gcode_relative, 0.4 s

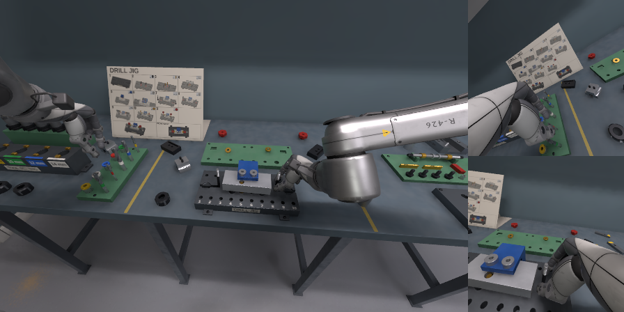R 501 -90 65, 12 45 -89, 98 -20 3, 9, tips 15 32 134, 17 65 135, 7 48 69, -11 46 61. L 462 380 192, 0 0 -100, -97 -23 0, 6, tips 16 -34 134, 17 -67 135, 7 -47 80, -11 -43 71. Base. Head 5 40. Camera 139 8 465, 76 7 -65, 9 -100 0

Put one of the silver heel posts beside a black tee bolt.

T1 G91 G1 X0.2 Y-3.7 Z48.8 A0.0 B0.0 C0.0 S17.4
T1 M100 (thumb) -0.5 -6.5 0.2
T1 M100 (index) 0.3 11.0 0.7
T1 M100 (middle) 0.2 -3.0 8.0
T1 M100 (ring) 0.1 -2.8 8.5
